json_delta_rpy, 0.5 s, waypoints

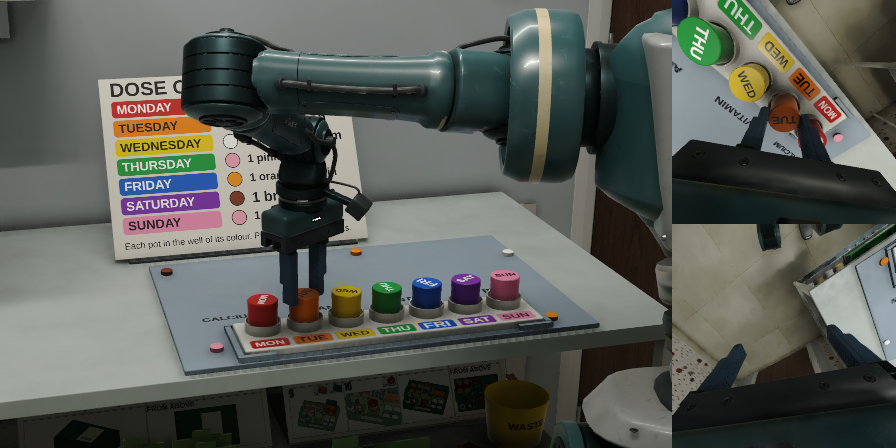R 396 -129 238, 0 0 -100, 0 100 0, 110. L 264 484 71, 1 0 -100, -79 61 -1, 39. Base. Camera -1117 333 641, 94 7 -32, 8 -100 1

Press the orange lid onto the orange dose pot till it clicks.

{"right": {"position": {"x": -0.3, "y": -0.5, "z": 0.8}, "rotation": {"roll": 0.0, "pitch": -0.1, "yaw": 0.0}}, "left": {"position": {"x": -0.3, "y": -0.3, "z": 0.3}, "rotation": {"roll": -0.1, "pitch": 0.0, "yaw": -0.1}, "grip": 0.30}}
